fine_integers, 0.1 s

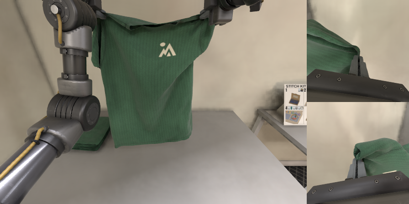R 714 -183 695, 95 17 -25, -25 -4 -97, 3. L 722 183 695, 95 -18 -26, 25 -5 97, 3. Base. Head 0 30. Camera 145 -2 663, 86 0 -50, 0 -100 0
71375,-18274,69487,-14885,12478,-9622,274,72188,18319,69548,14930,12433,9562,305,0,0,0,-14,5237

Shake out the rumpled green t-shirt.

66911,-18175,66847,-14804,12402,-9695,0,67622,18610,66806,14804,12387,9682,529,4,2,-1,-13,5228
